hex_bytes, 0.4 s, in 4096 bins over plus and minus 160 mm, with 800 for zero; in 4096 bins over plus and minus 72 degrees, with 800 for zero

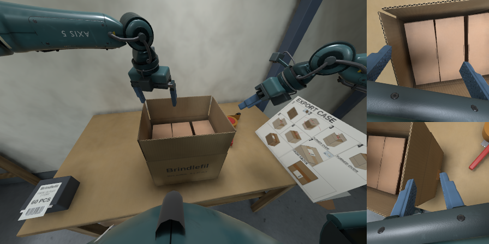R 223 239 366, -44 82 37, 83 22 51, 39. L -91 231 382, 7 97 21, 98 -2 -21, 110. Base. Head -4 41. Camera 598, 0 66 75, 100 0 0

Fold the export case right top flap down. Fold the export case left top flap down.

7887D190D99982E526FFD7A972A8048317C370F000800800800800800
